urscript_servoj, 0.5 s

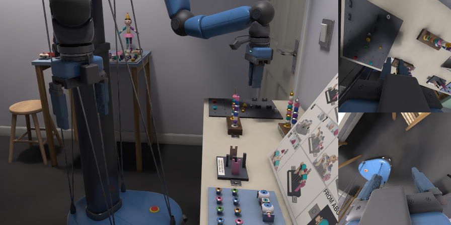R joints 34 2 113 0 -114 -34, 373 -410 167, 0 0 -100, 0 -100 0, 94. L joints -6 15 90 0 -105 50, 522 172 134, -1 -1 -100, 70 -71 0, 21. Torso joints 842. Base. Camera 887 -777 403, -57 74 -36, 80 61 -1
servoj([0.5868, 0.0262, 1.9676, 0.0003, -1.9939, -0.5866]) # right
rq_move(0) # right
servoj([-0.0961, 0.2567, 1.5665, 0.0057, -1.8276, 0.8797]) # left
rq_move(198) # left
set_torso([0.842])
set_base([0.000, 0.000, 0.0000])

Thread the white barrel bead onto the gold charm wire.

servoj([0.5859, 0.0266, 1.9669, -0.0003, -1.9938, -0.5860]) # right
servoj([0.0882, 0.3662, 1.2146, -0.0073, -1.5786, 0.4981]) # left
set_base([0.000, 0.000, -0.0001])
